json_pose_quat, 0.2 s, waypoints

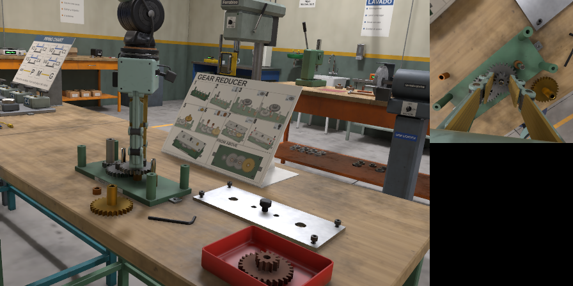R 620 -134 78, 0 0 -100, -73 -69 0, 40. Base. Camera 37 -883 356, 74 63 -24, 66 -75 7
{"arm": {"position": [0.620, -0.134, 0.078], "rotation": [0.000, -0.918, 0.397, -0.001], "gripper": 0.040}, "base": [0.000, 0.000, 0.000]}

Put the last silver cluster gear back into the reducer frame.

{"arm": {"position": [0.620, -0.134, 0.071], "rotation": [0.001, -0.916, 0.400, -0.001], "gripper": 0.001}}
